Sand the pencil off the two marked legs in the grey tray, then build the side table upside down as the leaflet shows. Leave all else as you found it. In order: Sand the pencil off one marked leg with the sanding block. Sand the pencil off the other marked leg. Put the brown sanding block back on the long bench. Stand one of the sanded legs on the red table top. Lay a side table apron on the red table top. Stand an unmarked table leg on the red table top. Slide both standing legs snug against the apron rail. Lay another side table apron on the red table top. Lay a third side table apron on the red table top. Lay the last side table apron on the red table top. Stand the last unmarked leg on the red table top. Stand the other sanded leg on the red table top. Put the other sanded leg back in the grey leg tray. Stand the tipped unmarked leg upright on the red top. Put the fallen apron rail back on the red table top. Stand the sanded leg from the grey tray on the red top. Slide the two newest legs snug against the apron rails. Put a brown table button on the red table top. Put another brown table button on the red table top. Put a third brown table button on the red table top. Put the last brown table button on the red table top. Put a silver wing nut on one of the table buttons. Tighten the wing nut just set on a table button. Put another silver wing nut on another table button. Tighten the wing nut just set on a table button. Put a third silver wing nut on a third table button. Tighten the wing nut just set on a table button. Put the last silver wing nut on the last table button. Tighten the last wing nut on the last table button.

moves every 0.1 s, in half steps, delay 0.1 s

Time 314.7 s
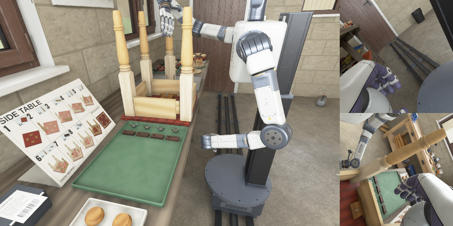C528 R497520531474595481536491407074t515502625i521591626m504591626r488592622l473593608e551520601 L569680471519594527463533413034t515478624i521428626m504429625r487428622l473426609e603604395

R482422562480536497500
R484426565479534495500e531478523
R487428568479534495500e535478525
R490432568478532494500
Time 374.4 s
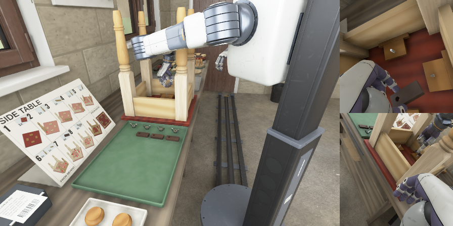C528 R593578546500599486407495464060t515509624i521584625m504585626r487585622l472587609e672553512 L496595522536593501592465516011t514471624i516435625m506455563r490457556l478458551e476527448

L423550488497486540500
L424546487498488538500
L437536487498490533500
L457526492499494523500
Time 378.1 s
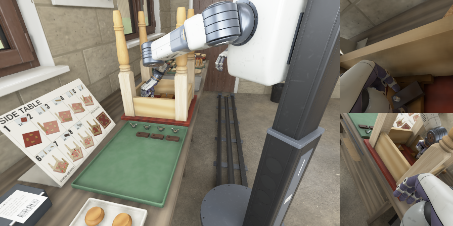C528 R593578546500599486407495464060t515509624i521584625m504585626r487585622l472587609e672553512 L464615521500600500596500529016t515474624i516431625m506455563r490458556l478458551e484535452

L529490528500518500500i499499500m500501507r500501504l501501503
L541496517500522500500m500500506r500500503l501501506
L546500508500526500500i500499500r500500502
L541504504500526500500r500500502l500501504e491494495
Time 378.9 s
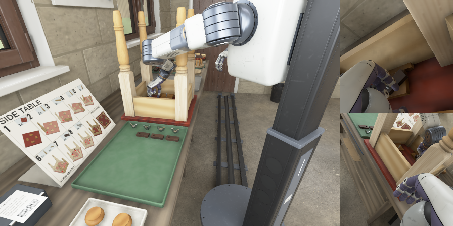C528 R593578545500599486407495464060t515509624i521584625m504585626r487585622l472587609e672553512 L474615527500600500600500507018t514476624i515429625m506457574r490460564l478461559e484533453

L492506501
L485502502
L480500504500498500500
L479500506500494500500
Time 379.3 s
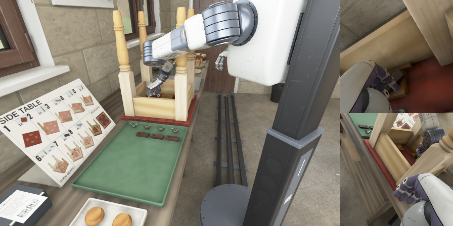C528 R593578545500599486407495464060t515509624i521584625m504585626r487585622l472587609e672553512 L473617527500600500600500507018t514476624i515429625m506457574r490460566l478461559e485534454

L478500504500490500500
L477500502500488500500
L480500499500490500500
L484500497500492500500
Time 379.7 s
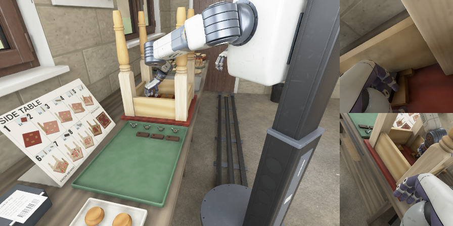C528 R593578546500599486407495464060t515509624i521584625m504585626r487585622l472587609e672553512 L469617528500600500599500512018t514476624i515429625m506457574r490460566l478461559e486535455

L490500496
L494500498
hold
hold
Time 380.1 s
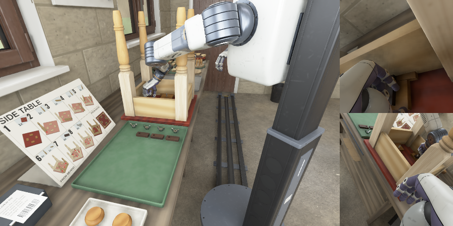C528 R593578545500599486407495464060t515509624i521584625m504585626r487585622l472587609e672553512 L466617527500600500599500516018t514476624i515429625m506457574r490460566l478461559e487535455

hold
L506476502498504496500t501504500i500497500
L512452505494508492500
L516446506492516485500
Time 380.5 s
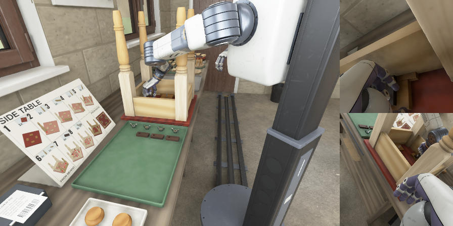C528 R593578546500599486407495464060t515509624i521584625m504585626r487585622l472587609e672553512 L467614527502600499599498514021t515478624i515428625m506457574r490460566l478461559e486534454

L519458503487524478500
L524466500488528474500
L530462499488530474500
L540458497490532472500e478470489
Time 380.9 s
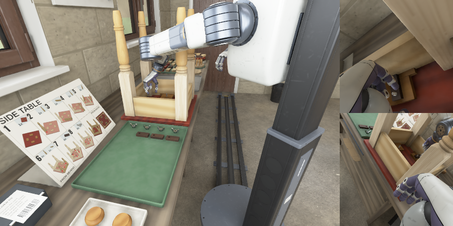C528 R593578546500599486407495464060t515509624i521584625m504585626r487585622l472587609e672553512 L472606527515598491599485499023t515480624i515426625m506457574r490460566l478461559e482529453

L542454494491532474500
L548450491494532473500
L550450488494532473500
L550448485497532473500
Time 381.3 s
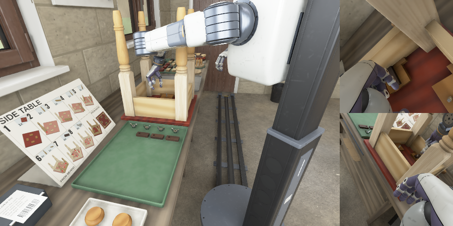C528 R593578546500599486407495464060t515509624i521584625m504585626r487585622l472587609e672553512 L481597526528594481593468480023t515480624i515426625m506457574r490460566l478461559e477524450

L550446482498532475500
L549446477503534476500
L546446474504534477500
L540446469507534477500
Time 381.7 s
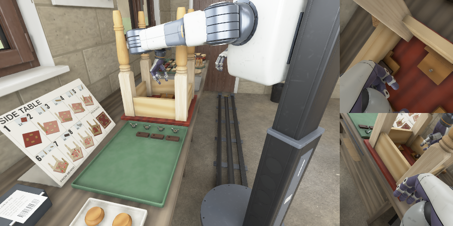C528 R593578546500599486407495464060t515509624i521584625m504585626r487585622l472587609e672553512 L491586522538588473579454461023t515480624i515426625m506457574r490460566l478461559e472521445

L536448465507534477500e467484455
L528450458508536478500
L523454456510536479500
L514458454513534482500
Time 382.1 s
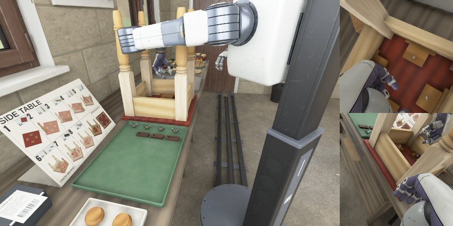C528 R593578546500599486407495464060t515509624i521584625m504585626r487585622l472587609e672553512 L498576514544584468561446441023t515480624i515426625m506457574r490460566l478461559e466518437

L507464453516534482500
L498468448516534485500
L491470447517536486500
L485478444519534487500
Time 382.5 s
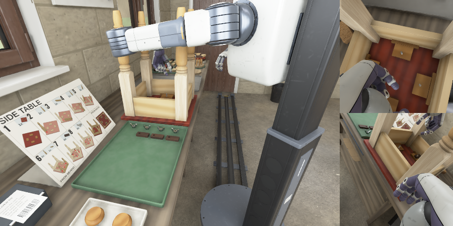C528 R593578546500599486407495464060t515509624i521584625m504585626r487585622l472587609e672553512 L499569505545583466540448424023t515480624i515426625m506457574r490460566l478461559e460518425

L481482443520534489500
L475488441521536492500
L471492442519536493500
L469498444520534496500
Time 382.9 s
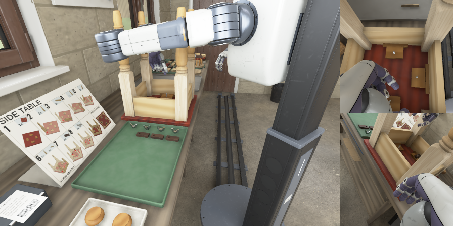C528 R593578545500599486407495464060t515509624i521584625m504585626r487585622l472587609e672553512 L494566494542585467517457411023t515480624i515426625m506457574r490460566l478461559e456519409

L466502444521534497500e494498425
L468508445521536500500e495492427
L467510447521536500500e498494432
L471516448520536501500
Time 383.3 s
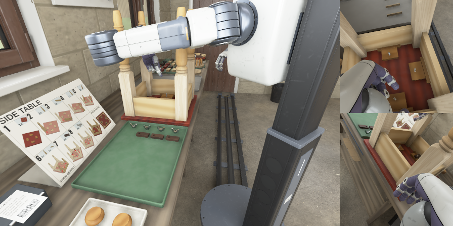C528 R593578545500599486407495464060t515509624i521584625m504585626r487585622l472587609e672553512 L488566483536588470494470405023t515480624i515426625m506457574r490460566l478461559e454518395

L471520451520536504500
L475524452520536507500
L479526455519536509500
L484530457518536510500
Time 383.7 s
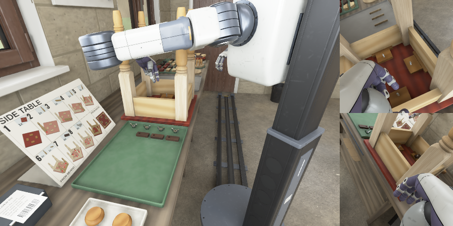C528 R593578545500599486407495464060t515509624i521584625m504585626r487585622l472587609e672553512 L483570474527593475473483405023t515480624i515426625m506457574r490460566l478461559e455518383

L489532461518536510500
L495538464515536508500
L493540465511536502500
L480530477508536494500
